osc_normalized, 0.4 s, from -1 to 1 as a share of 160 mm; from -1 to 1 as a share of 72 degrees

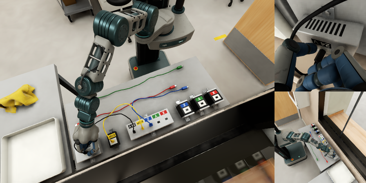R 648 -581 65, 60 -39 -70, 63 77 11, 23, tips 0 -22 157, -17 0 122, 0 20 157, 23 0 94. Base. Camera 692 -316 717, -38 7 -92, 27 96 -4

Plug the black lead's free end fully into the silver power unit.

[-0.009, 0.017, 0.024, 0.000, 0.000, 0.000, 0.71, 0.000, 0.000, 0.000, 0.000, 0.000, 0.000, 0.000, 0.000, 0.000, 0.000, 0.000, 0.000, 0.000, 0.000, 0.000]
